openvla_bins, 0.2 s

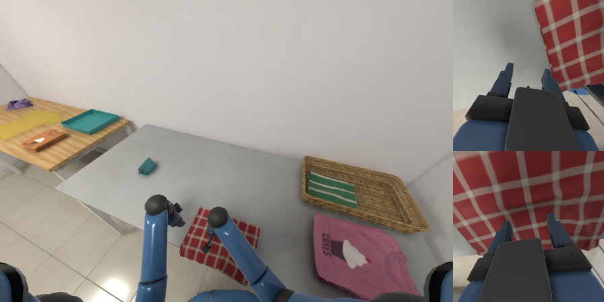R -28 404 703, 1 73 69, 94 23 -26, 70. L -230 322 724, 8 57 82, 64 59 -48, 58. Base. Head 0 42. Camera 1600, 0 -74 -67

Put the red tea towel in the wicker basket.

134 112 132 128 129 129 162 128 128 128 128 128 128 158 128 128 128 128 128
